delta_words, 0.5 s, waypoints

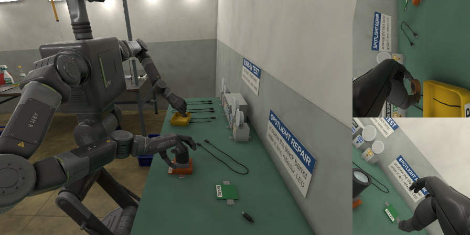R -2 427 588, 62 79 1, 74 -58 35, 80, tips 15 0 124, 24 94 125, 6 95 126, -10 40 66, -21 40 59. L 17 506 1126, 50 82 27, -48 1 88, 21, tips 15 -21 124, 15 -69 125, 7 -45 62, -10 -42 56, -22 -42 51. Base. Camera 587, -3 42 91, 100 6 0

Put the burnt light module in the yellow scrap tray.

R right 0 open 1t500499500i500500500m500501500r500500500l500500500 L right 1 down 12 away 65 ccw 2 tipleft 1 close 15t501488498i501512498m500500500r500500500l500500500
